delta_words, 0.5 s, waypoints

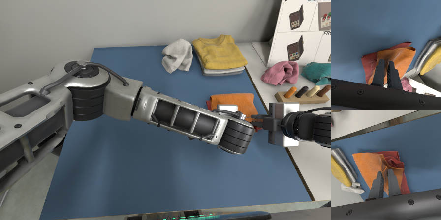R 289 441 270, -18 78 60, 1 61 -79, 11. L 181 444 268, 23 76 61, 0 -62 78, 8. Base. Head -5 55. Camera 546, 0 82 57, 100 0 0

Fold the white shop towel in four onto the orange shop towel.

R left 1 up 6 near 5 open 10 L right 1 up 7 near 5 tipaway 0 open 11 B500500500
